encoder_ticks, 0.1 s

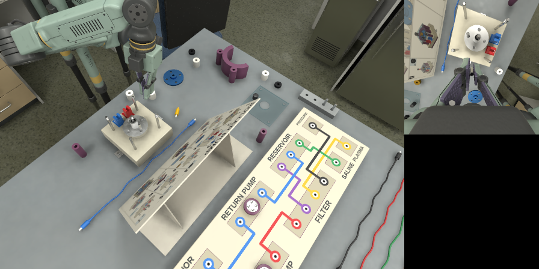R joints 91 111 -52 122 -60 113 -68, 516 -161 180, 4 -19 -98, -95 -31 2, 7. Torso joints 602. Base. Camera 938 -418 783, -29 37 -88, 75 66 3
3089,3315,1458,3431,1361,3337,1278,7,602,0,0,2048

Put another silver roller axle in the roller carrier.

3176,3315,1463,3429,1349,3355,1281,0,602,0,0,2048
